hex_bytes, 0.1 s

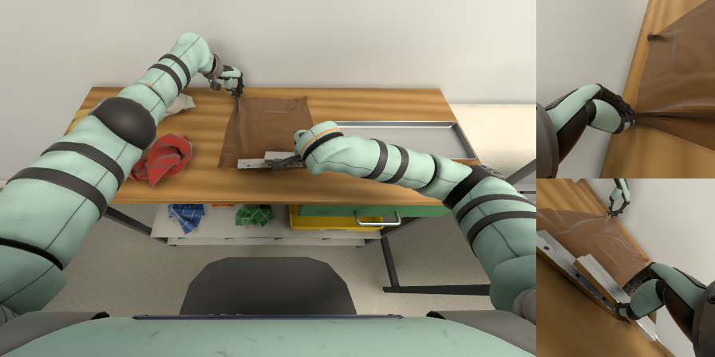R 78 459 310, 0 100 3, -2 -3 100, 21, tips 10 22 104, 12 56 105, 3 56 104. L -107 484 577, 2 100 2, -72 3 -70, 0, tips 12 -36 103, 18 -47 105, 3 -46 104. Base. Head 0 55. Camera 1355, 0 88 47, 100 0 0

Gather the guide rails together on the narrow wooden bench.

84C801805800800800ED2800800800800800800800800800800800800800800800FFF800800800800800800800800800800800800800800
